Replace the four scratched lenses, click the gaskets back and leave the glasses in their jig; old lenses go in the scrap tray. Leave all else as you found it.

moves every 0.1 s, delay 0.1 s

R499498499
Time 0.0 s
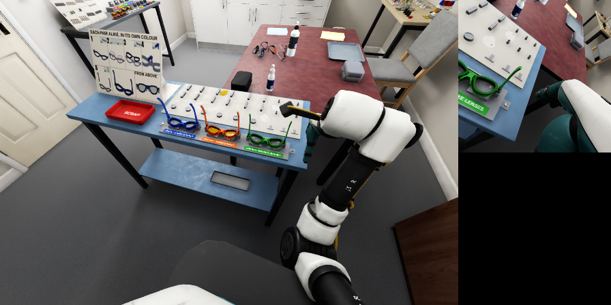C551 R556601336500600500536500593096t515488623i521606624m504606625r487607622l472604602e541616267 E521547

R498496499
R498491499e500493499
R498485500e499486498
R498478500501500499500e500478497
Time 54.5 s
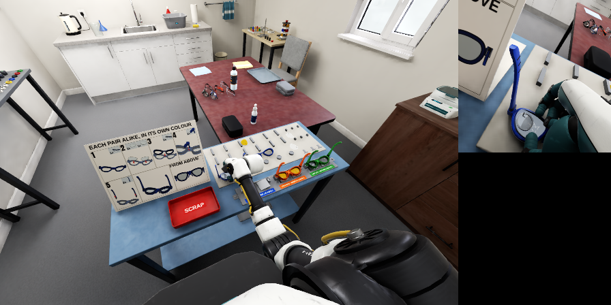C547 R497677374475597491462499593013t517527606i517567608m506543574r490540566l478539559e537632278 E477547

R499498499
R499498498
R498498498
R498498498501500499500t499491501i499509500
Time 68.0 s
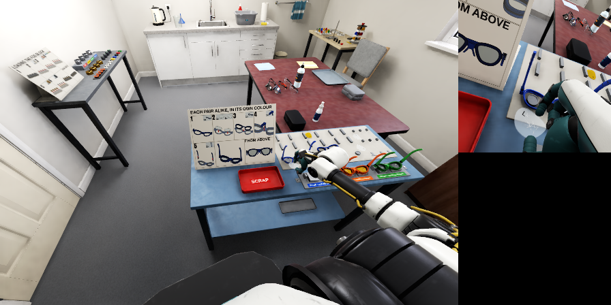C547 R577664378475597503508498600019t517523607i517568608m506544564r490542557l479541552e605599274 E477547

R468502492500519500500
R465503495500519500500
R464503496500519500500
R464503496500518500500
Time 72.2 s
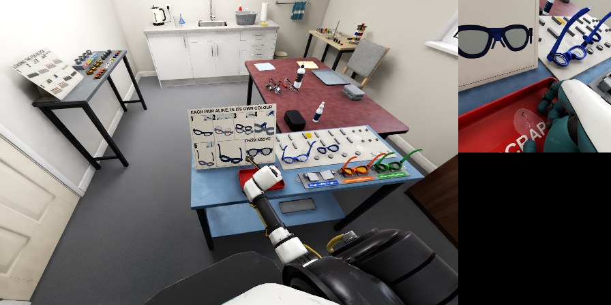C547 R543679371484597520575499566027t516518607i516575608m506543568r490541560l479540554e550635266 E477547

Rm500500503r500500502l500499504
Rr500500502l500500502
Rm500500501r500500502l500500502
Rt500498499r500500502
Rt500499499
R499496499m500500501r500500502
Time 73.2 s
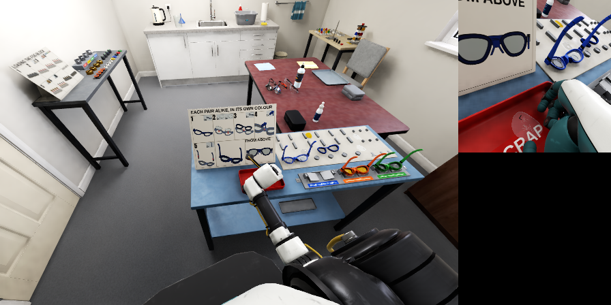C547 R543676371484597520575498566027t516517607i516575607m506543574r490540566l478539560e551635266 E477547

R500470499499496497500t500501500
R501470498499494496500
R501473498499493496500
R500482498499495497500
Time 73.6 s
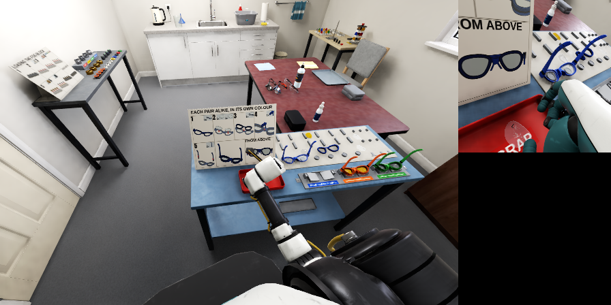C547 R544664371487597518571496571026t516519606i516575607m506543574r490540566l478539560e552634267 E477547

hold
R499497499
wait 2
Ri500500501
Rt500498504i500503506m500500504
Rt502491513i501513515m499505523
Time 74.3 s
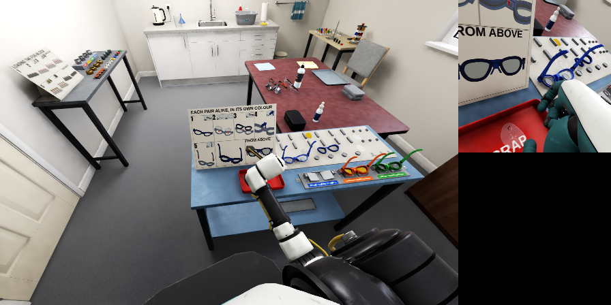C547 R544661370488598517568496573026t516519606i516576608m506543574r490540566l478539560e553634268 E477547

Rt502480517i503523516m498529544
Rt498475512i505523509m499552543
Rt498480504i506512503m500555526
Rt498488499i505506500m502534506
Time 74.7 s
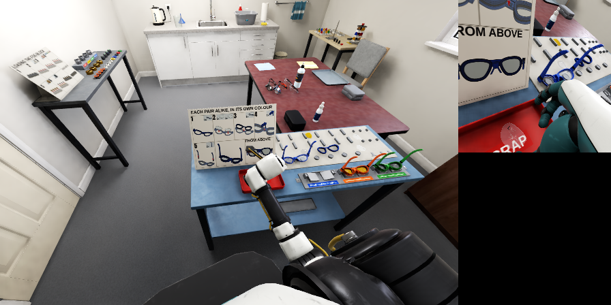C547 R544661370488598517568496573057t518504622i518596625m504557611r490540566l478539560e553634268 E477547

Rt499495499i503503500m502517500
hold
hold
R499497500t500511501i500488501m500488500
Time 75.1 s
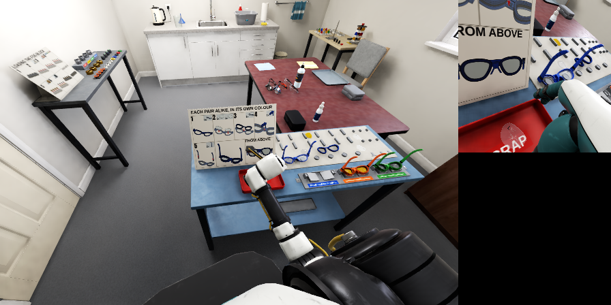C547 R544661370488598517568496573096t515488623i524605624m506606625r490540566l478539560e553634268 E477547

R499496500i500485501m500488500
Rt500514501i500487501m500488500
Rt500512500i500489500m500488500
Rt500513500i500490500m500488500
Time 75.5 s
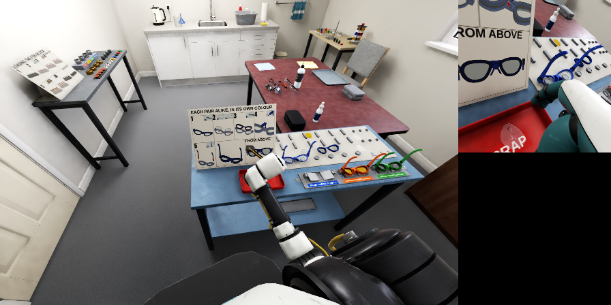C547 R544661370488598517568496573078t515499624i524591626m506594625r490540566l478539560e553634268 E477547

Rt500503500i500500499m500499500
Rt500509500i500497500m500497500r500500499l501500499
Rt500502500i500498500r499500500l501500500
Rt500510499i500493500m500492499r500501498l501500498 B499499501
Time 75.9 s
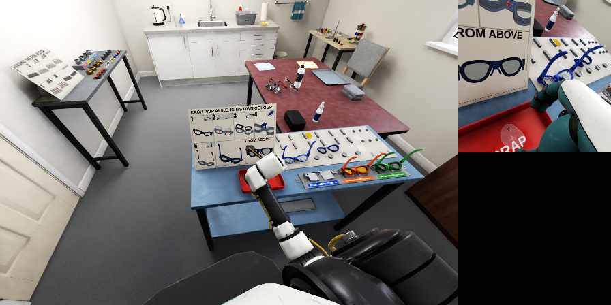C547 R544661370488598517568496573061t515510625i524585625m506587625r490540566l478539560e553634268 E477547

Rt500499500i500498500m500497500r500500501l500500501 B497496503
R500498499t500506500i500497500m500497500r500501500l500500499 B495493506
Rt500496500i500501500m500501500r500500501l500500501 B493491509
B492488510
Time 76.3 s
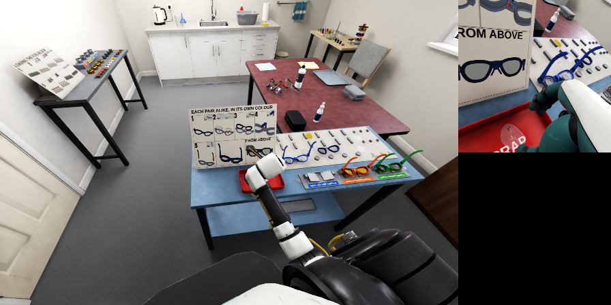C547 R544661370488598517568496573050t515515624i524580625m506581625r490540566l479539559e555634268 E477547

Rt500496500i500502500m500501500 B490486512
B488483515
B486481517
B484479519
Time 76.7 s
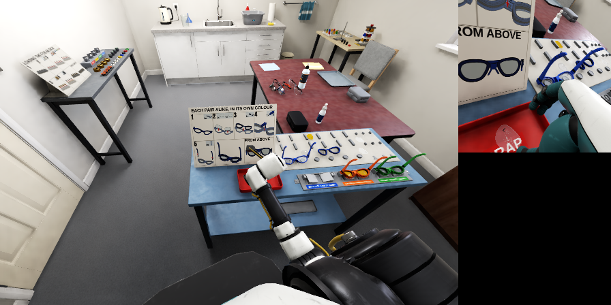C547 R544661370488598517568496573054t515512624i524581625m506581625r490540566l479539560e555634268 E477547

B483476521
B481473523
B480472524
B479471526
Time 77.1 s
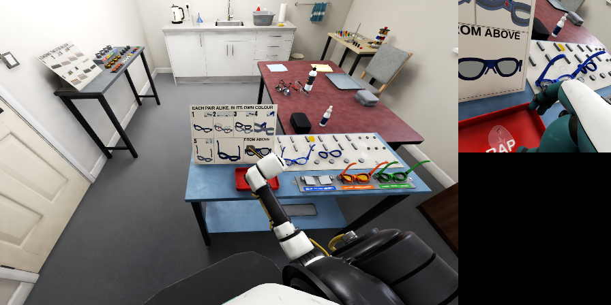C547 R545661370488598517568496573054t515512624i524581625m506582625r490540566l479539560e556634268 E477547

B478469528
B477467529
B476465530
B475464531
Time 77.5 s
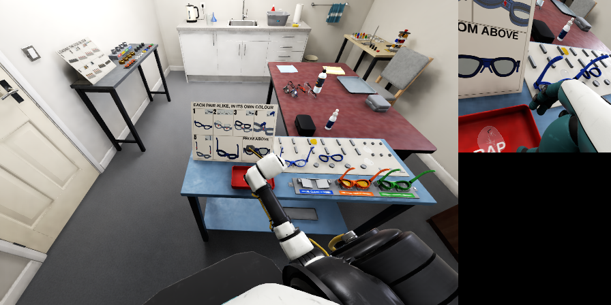C547 R544661370488598517568496573054t515512624i524581625m506582625r490540566l479539560e554634268 E477547

B474463533
B473462533
B473461534
B473461534
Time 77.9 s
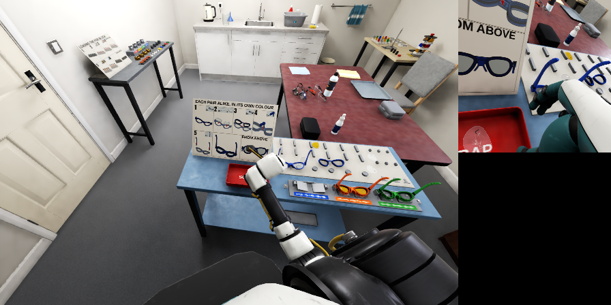C547 R544661370488598517568496573054t515512624i524581625m506582625r490540566l479539560e556634268 E477547

B472461535
B472460535
B472460535
B472459535
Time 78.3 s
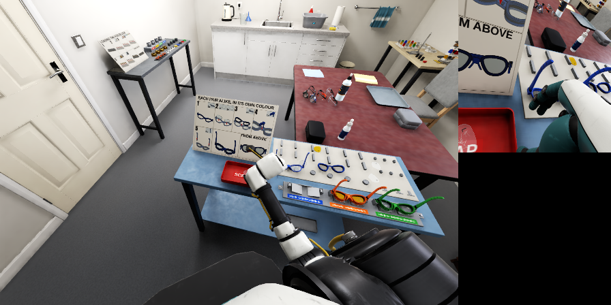C547 R544661370488598517568496573054t515512624i524581625m506582625r490540566l479539560e554634268 E477547

B473461534
B473461534
B473462533
B474462533
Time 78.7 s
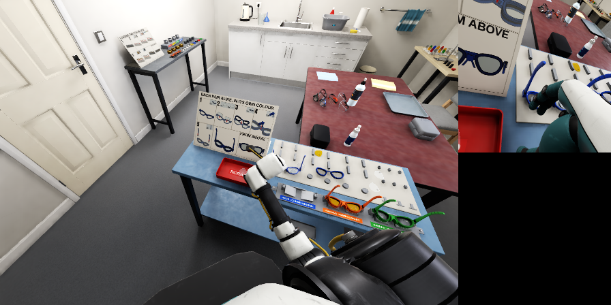C547 R544661370488598517568496573054t515512624i524581625m506582625r490540566l479539560e555634268 E477547

B474463532
B475465531
B476467530
B477467529
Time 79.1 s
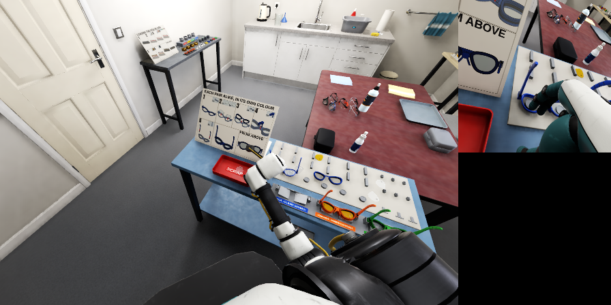C547 R544661370488598517568496573054t515512624i524581625m506582625r490540566l479539560e555634268 E477547

R498499500 B479469526
B480471525
B481474523
B482475522
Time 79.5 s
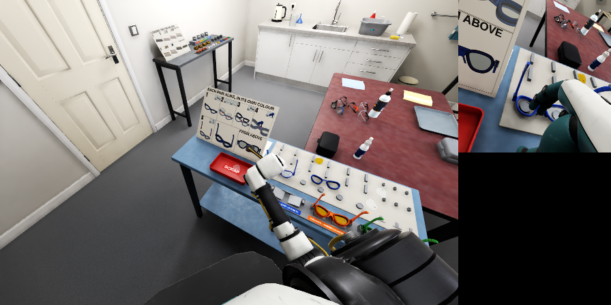C547 R544661370488598517568496573054t515512624i524581625m506582625r490540566l479539560e553634268 E477547

B484477520
B485479519
B487482516
B488484514
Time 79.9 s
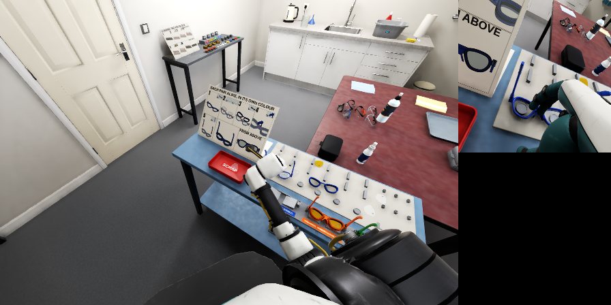C547 R544661370488598517568496573054t515512624i524581625m506582625r490540566l479539560e553634268 E477547

B490487511
B492490509
B495492507
B497495505
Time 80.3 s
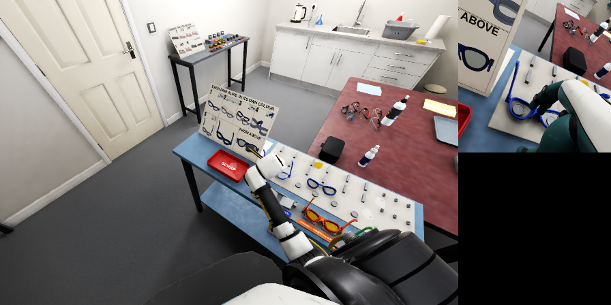C547 R544661370488598517568496573054t515512624i524581625m506582625r490540566l479539560e553634268 E477547

B498498503
hold
hold
hold
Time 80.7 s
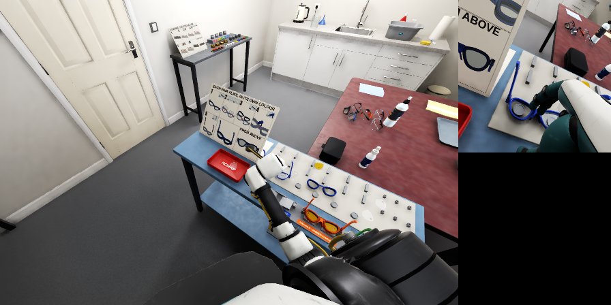C547 R544661370488598517568496573054t515512624i524581625m506582625r490540566l479539560e553634268 E477547

hold
R502504507499497498500
R504509515499493496500
R507514523499489495500
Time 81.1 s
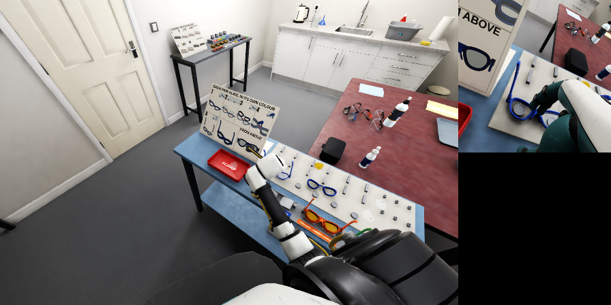C547 R544661370488598517568496573054t515512624i524581625m506582625r490540566l479539560e554634269 E477547

R508517526498487494500
R507515524498489495500
R505511517499492496500
R502505509
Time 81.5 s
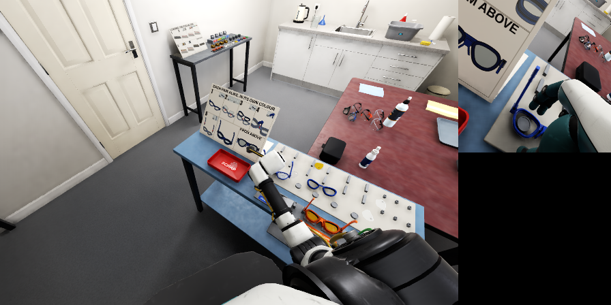C547 R547668381493599512555493584054t515512624i524581625m506582625r490540566l479539560e555632275 E477547

hold
hold
hold
hold
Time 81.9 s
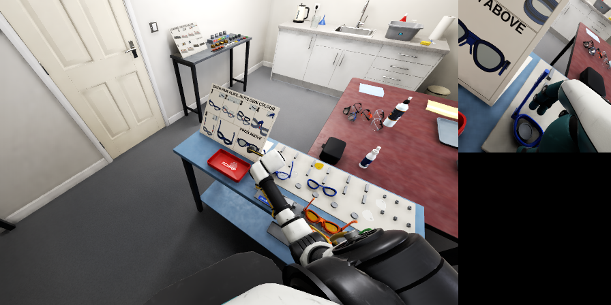C547 R548670383495599512551492585054t515512624i524581625m506582625r490540566l479539560e555631277 E477547

R501502501498498500500
R502505502496497501500
R502507502496497501500
R500509501497498501500
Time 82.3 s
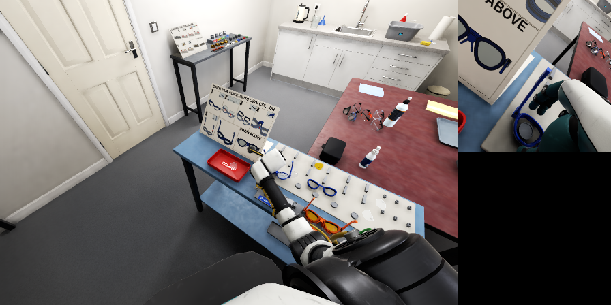C547 R549671384494599509550495587054t515512624i524581625m506582625r490540566l479539560e556631278 E477547

R499506500
hold
hold
hold
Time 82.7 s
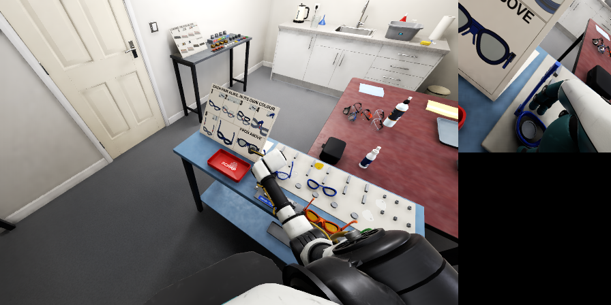C547 R549674384493600506548498588054t515512624i524581625m506582625r490540566l479539560e555630279 E477547

R500499499
R500501499
R499502499
R499501499
R499498499
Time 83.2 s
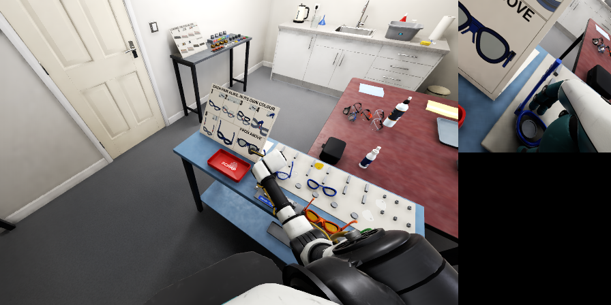C547 R549674384493600506548498588054t515512624i524581625m506582625r490540566l479539560e556630279 E477547

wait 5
R499498500
hold
hold
hold
Rt500506500i500495500m500495500
hold
Ri500495500m500495500
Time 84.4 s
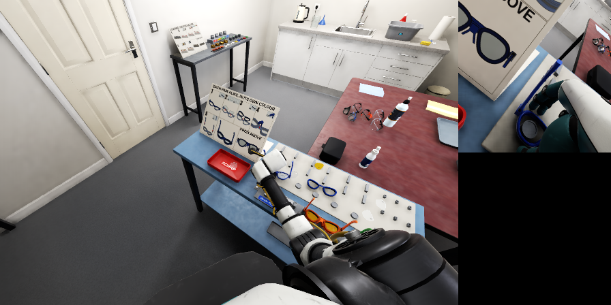C547 R549674384493600506548498588052t515513624i524580625m506581625r490540566l479539560e555630279 E477547

Rt500504500i500495500m500495500
Rt500504500i500495500m500495500
Rt500499500i500499500m500495500
Rt500504500i500498500m500499500
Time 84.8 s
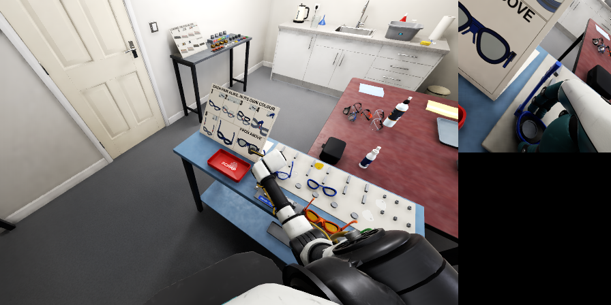C547 R549674384493600507548498588042t515518625i524575626m506574625r490540566l479539560e555630279 E477547

Rt501511498i499495499m500497499r500500498l500500498
Rt501518496i499492498m500495498r500500497
Rt501518496i499492498m500493497l501500497
Rt501518496i499490498m500491497r500500497l501501497
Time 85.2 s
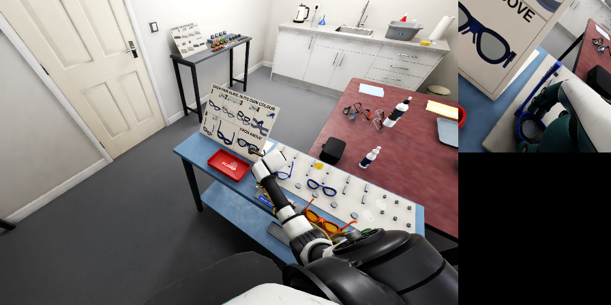C547 R549674384493600507548498588040t515519624i524574625m506574625r490540564l479539558e555630279 E477547

R499497500r500500497
R499491500r500500497l500500498
R499483499m499491498r500500497l500500498
R500478499
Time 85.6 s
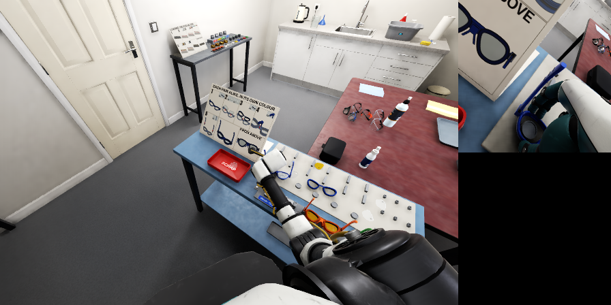C547 R549673384493600506548498588039t515520624i524574625m507574625r490540561l479540555e556630279 E477547

R500478498t502517497r500501497l500501498
R500482496
R499487492
R498493482500500501500r499501499l500501498
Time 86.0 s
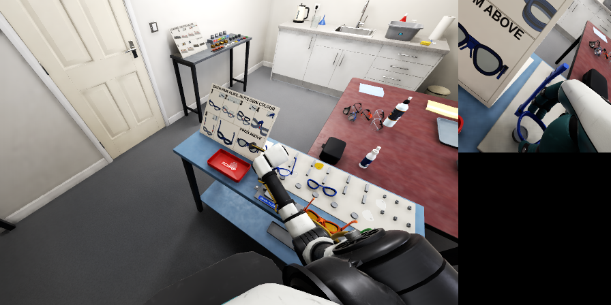C547 R549666383493600507548497588039t515519624i523574625m506573625r490541557l479540553e558630280 E477547

R497498472
R497501464501501502500
R496501462r500502499
R496501461501500502500
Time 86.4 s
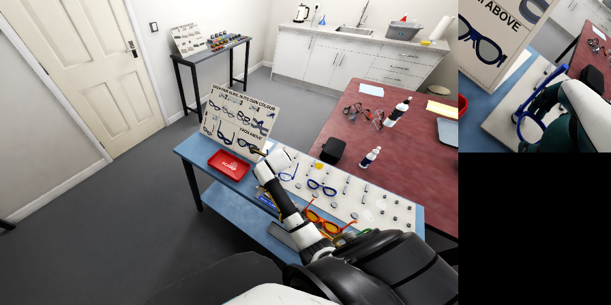C547 R548665374492599507549498587039t515519624i523574625m506573625r490542557l478541551e561631271 E477547

R496501462500500502500
R497501462500500502500
R496501463500500502500
R496501468
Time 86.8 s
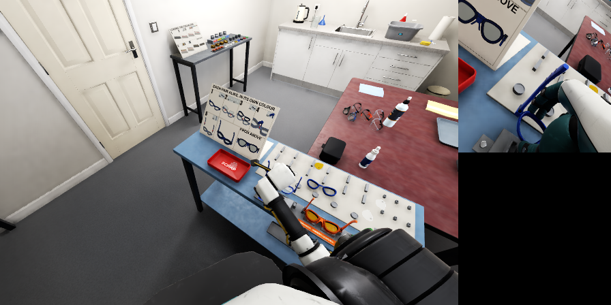C547 R547666359489599509549498587039t515519624i523574625m506573625r490543556l478541551e566632258 E477547

R497500476500500501500
R498500487
hold
R499499500500500500500
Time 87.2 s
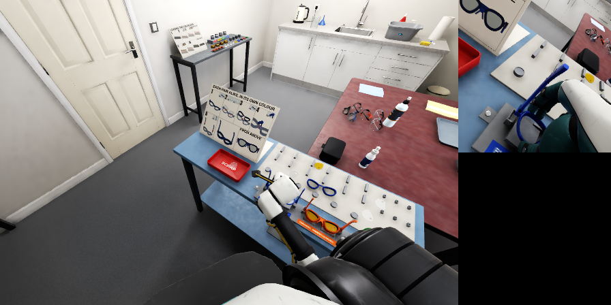C547 R546666349487599509549498587039t515519624i523574625m506573625r490543556l478541551e567632248 E477547

hold
hold
Rt500518497
hold
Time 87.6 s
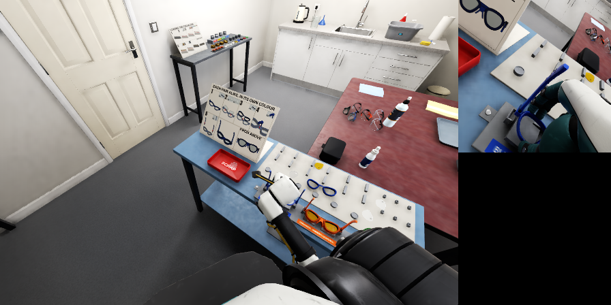C547 R546666349487599509549498587039t515519624i523574625m506573625r490543556l478541551e567632247 E477547

R498499501
hold
hold
hold
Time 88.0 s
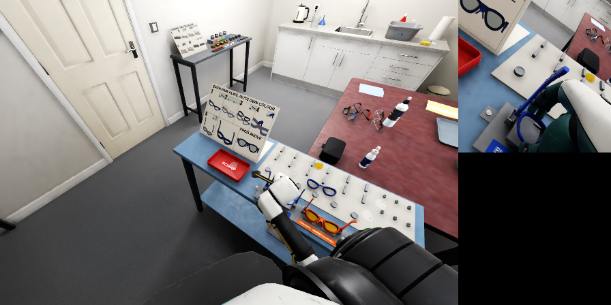C547 R546666349487599509549498587039t514519625i523573625m506573625r490543556l478541551e567632248 E477547

R499504501499501500500
R499508501498501500500t502518496
R498509501498501500500
R498507500
R499504500
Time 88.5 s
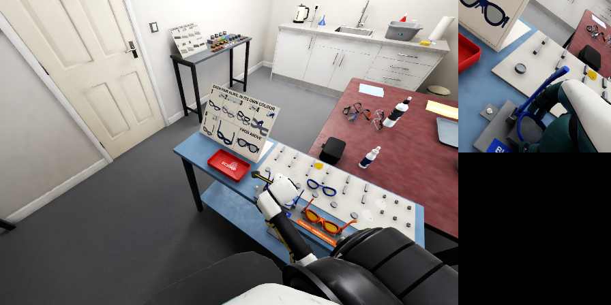C547 R546669349487599507550500587039t514519625i523573625m506573625r490543556l478541551e566632248 E477547

hold
hold
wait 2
R499500500
R499501500500499500500
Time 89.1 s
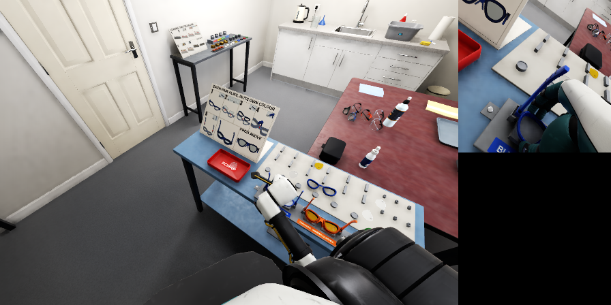C547 R546670349487599507550500587039t514519624i523573625m506573625r490543556l478541551e566632248 E477547

R499502499
R499502500
R499502500
hold
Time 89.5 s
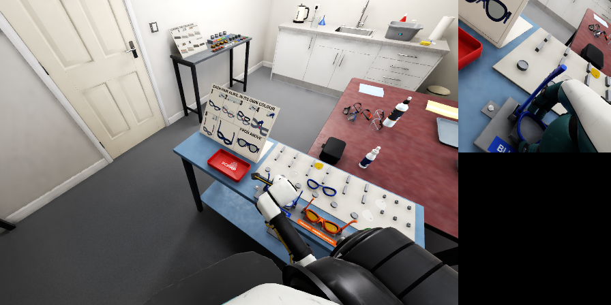C547 R546671349487599507549500587039t514519624i523573625m506573625r490543556l478541551e566632248 E477547

hold
Rt502514497i500493499m500494498
Rt501505500i500498500m500498500
Rt500499500i500501500m500501500
Rt500497500i500503500m500503500
Rt500495500i500505500m500505500
Rt500495500i500506500m500506500r500498503l500499503
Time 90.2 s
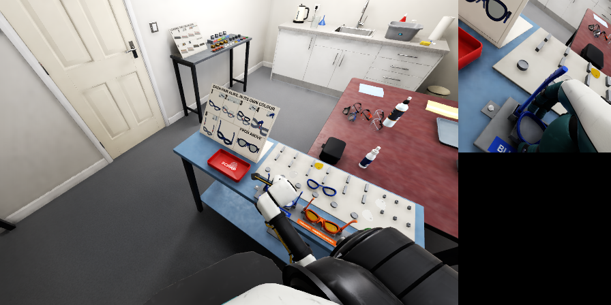C547 R546672349487599507549500587043t515517625i524575625m506575625r490543556l478541551e566632248 E477547

Rt500497500i500504500r500499503
Ri500501500m500502500r500498506l501498506
Rt500501500r500499503l501499503
Rl500500502
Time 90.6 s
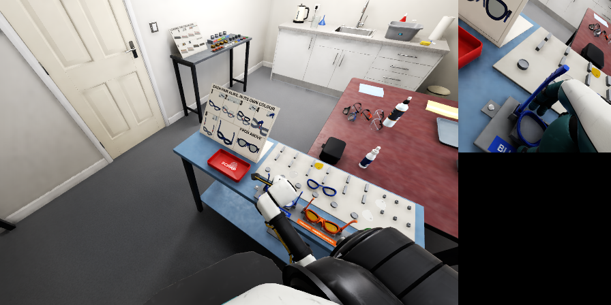C547 R546672349487599507549500587052t514513625i524580625m506580625r490542559l478540554e566632248 E477547

Rr500500502l500500502
hold
Rr500500502
Rr500500502l500500502
R499495500r500500502
R499489500
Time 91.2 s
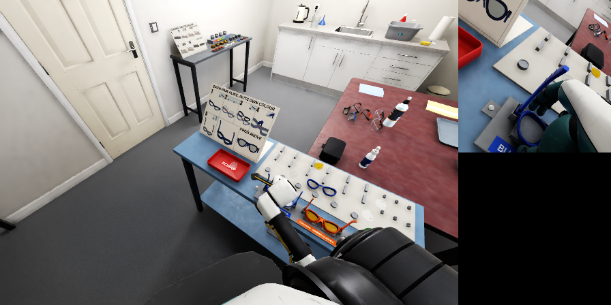C547 R546672349487599507549500587051t515514625i524580625m506580625r490541563l478539558e566632248 E477547

R499484500r500499501l501500501
R498482500r500499501
R498486499
hold
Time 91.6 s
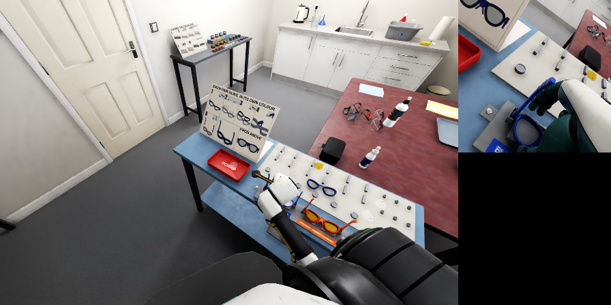C547 R546667349487599507549500587051t515514625i524580625m506580625r490540566l479539560e567632249 E477547

R499497500
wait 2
Rt501499500i500501500m500499500
Rt500494501i498508502m499490497
Rt500485501i495517501m499471479
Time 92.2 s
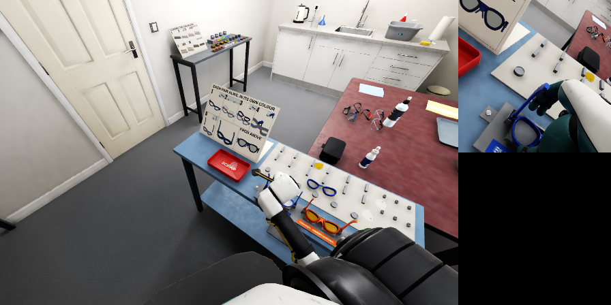C547 R546665349487599507549500587051t515514625i524580625m506580625r490540566l479539560e567632249 E477547

Rt500478499i494520499m500466460
Rt501481497i494517496m500478460
Ri496509497m501493473
hold
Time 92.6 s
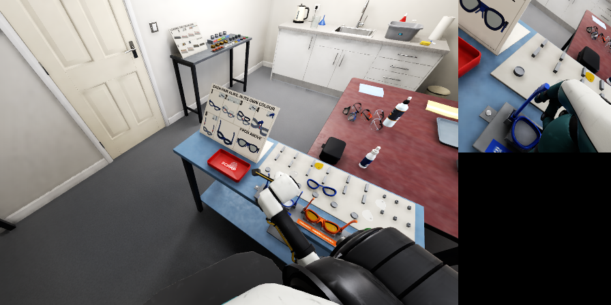C547 R546665349487599507549500587065t515493624i518602625m505545588r490540566l479539560e567632249 E477547

Rt500498500m500499494
Rm500499497
Rt499508502i499493502
R501494502500502500500t500516500i500482497
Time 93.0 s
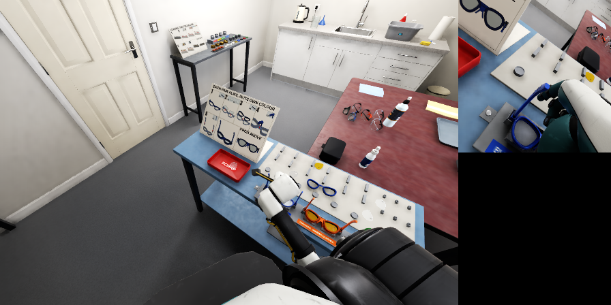C547 R546665349487599507549500587072t515488623i515605624m506544575r490540566l479539560e567632249 E477547

R504489506500504500500t500515499
R510489515499506500500t500511495i500487490
R517493525499508499500t500510489i500490485
R525496535498511499500t501511485i500496493
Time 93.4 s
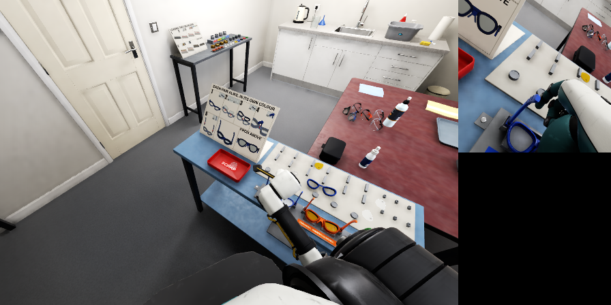C547 R548662352487599507554501584045t515505622i515586620m506544575r490540566l479539560e569631253 E477547

R530496541498513499500t500505491i501497493
R534495541498514499500t500503495i500500499
R537496536499515499500t499502500i500496498m500500499r500500499l500500499
R543498522499515498500t500502497i500499498r500501500l500500499
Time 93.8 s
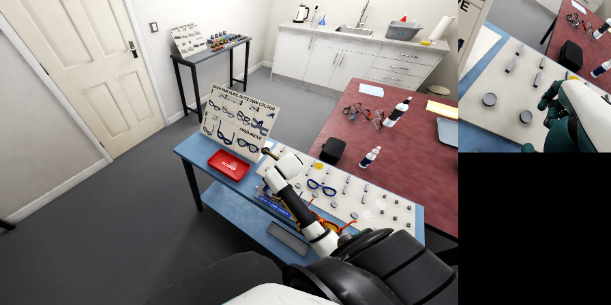C547 R560661366489599506567503574032t516514610i516579609m506544575r490540566l479539560e574627269 E477547

R547501505499515498500t500502501i501497499
R550503490498515499500t500507499i501493497m500500497r500500497l500500498
R552504481498515499500t500499499i500501500m500500501r500499500l500500501
R551505478498514499500t500498498m500500501l500500501
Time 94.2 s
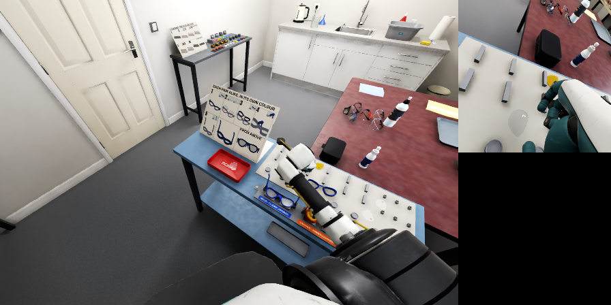C547 R579662371492599506581503558027t516518609i516575607m506544573r490541565l479539559e584620274 E477547

R551506478499514499500r500500502
R550505479499513499500
R551505479498514498500
R551505479498514499500
